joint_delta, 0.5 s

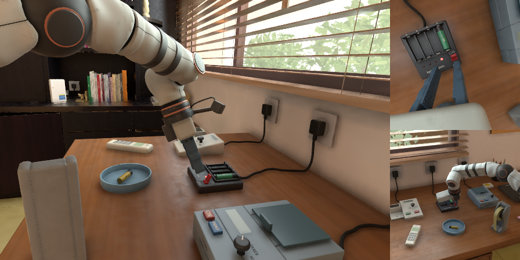R joints -57 141 46 -47 68 53, 480 -494 58, -9 -40 -91, -94 -27 21, 35. Torso joints 571. Camera -19 -530 283, 96 9 -27, 10 -99 4

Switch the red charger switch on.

R611516540466579503561
